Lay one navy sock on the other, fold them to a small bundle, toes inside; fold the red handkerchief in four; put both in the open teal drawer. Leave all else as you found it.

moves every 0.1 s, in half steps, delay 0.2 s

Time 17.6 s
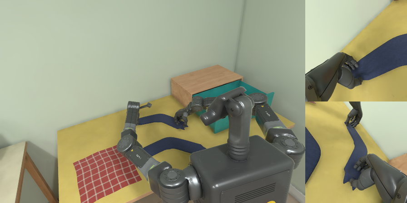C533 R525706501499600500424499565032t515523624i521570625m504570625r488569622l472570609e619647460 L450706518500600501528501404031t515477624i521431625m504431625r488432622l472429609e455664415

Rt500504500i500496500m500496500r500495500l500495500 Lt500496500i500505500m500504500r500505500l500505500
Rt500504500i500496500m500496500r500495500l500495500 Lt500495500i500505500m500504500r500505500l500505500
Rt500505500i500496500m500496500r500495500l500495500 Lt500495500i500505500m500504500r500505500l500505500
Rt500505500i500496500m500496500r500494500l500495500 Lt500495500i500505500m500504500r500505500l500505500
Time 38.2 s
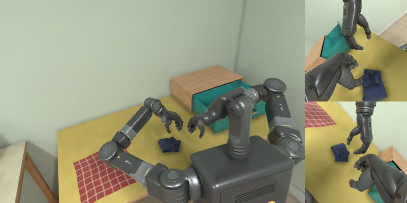C533 R539677449500600500438500578042t515519624i521575626m504576625r487576622l473577610e629625456 L509679460500600500408500461041t515481624i521425625m504425626r487425622l473422609e437657399

R496498536500520502500 L462496521500462500500
R496498538502520501500 L462496521500462500500
R498498537502520500500 L462496521500462502500
R498498535500518500500 L462496521502462501500
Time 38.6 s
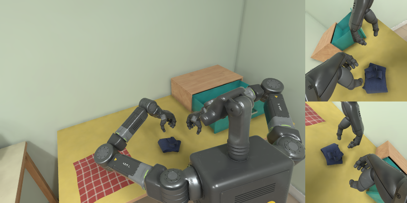C533 R537677455500600500448500585042t515519624i521575626m504576625r487576622l473577610e627625456 L502679464500600500420500440042t515481624i521425625m504425626r487425622l473422609e434656396

R498498535500518500500 L462496521502460500500
R496498538500520500500 L462496521500460500500
R496498538502520500500 L464496521500462500500
R498498537502520500500 L462496521500462502500
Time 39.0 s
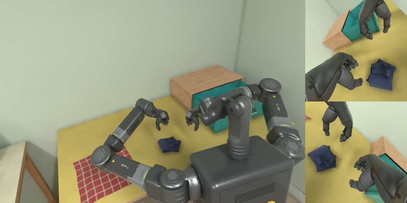C533 R536677464500600500461500592042t515519624i521575626m504576625r487576622l473577610e624625457 L493678469500600500442500419042t515481624i521425625m504425626r487425622l473422609e432655392

R498498535500518500500 L462496521500462502500e494488493
R498498535500520502500 L462494521500462500500
R496498536500520502500 L464494521502462500500
R496498536502518500500 L464496521500462500500
